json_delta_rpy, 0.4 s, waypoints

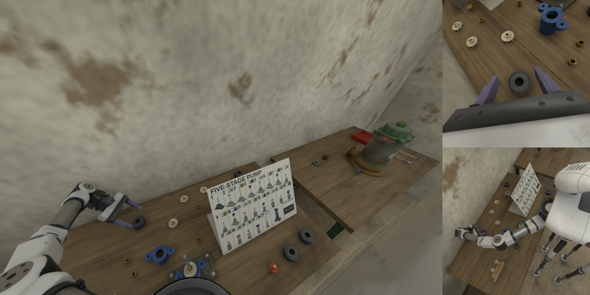R 728 167 71, -36 -60 -72, -86 51 1, 75. Base. Camera 248 -38 735, 71 -35 -61, -44 -90 0

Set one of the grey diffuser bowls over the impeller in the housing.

{"arm": {"position": {"x": 0.6, "y": 1.4, "z": -45.0}}, "base": {"forward": -0.1, "left": 0.0, "turn_left": 0.0}}
